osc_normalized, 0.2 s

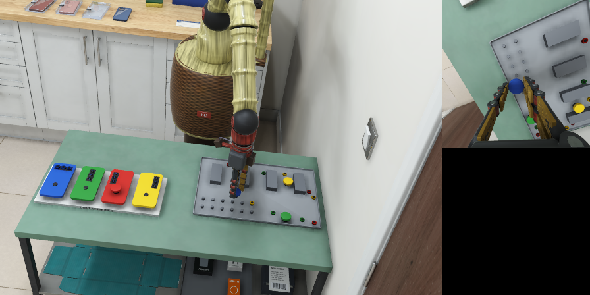R 662 188 114, 0 1 -100, -97 26 0, 36. Base. Camera 1853 208 1220, -78 -6 -62, -14 99 9

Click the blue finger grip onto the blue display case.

[0.026, -0.291, 0.003, 0.003, 0.006, -0.109, 0.58, 0.000, 0.000, 0.000]
